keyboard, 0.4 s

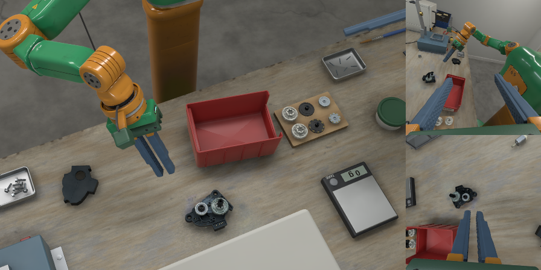R -37 877 394, 39 86 -32, -92 37 -11, 10. L 249 661 590, -92 36 -15, -29 -37 88, 80. Camera 1896, 3 88 47, 100 -4 0

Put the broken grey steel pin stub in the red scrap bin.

R> d48 r11 w8 k1 q6 j8 L> d1
